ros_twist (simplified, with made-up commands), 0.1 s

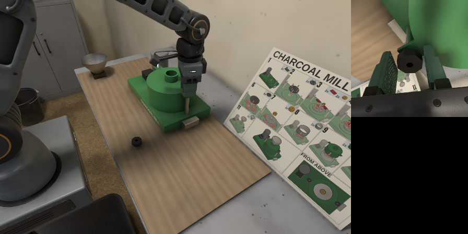R 545 19 162, 0 0 -100, 37 93 0, 40. Base. Camera 243 -420 521, 37 64 -67, 87 -50 1

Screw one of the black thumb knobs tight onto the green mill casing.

twist: {linear: {x: 0.004, y: -0.003, z: -0.002}, angular: {x: -0.04, y: 0.01, z: 2.18}}
gripper: {position: 0.040}
cmd_vel: {linear: {x: 0.000, y: 0.000}, angular: {z: 0.00}}
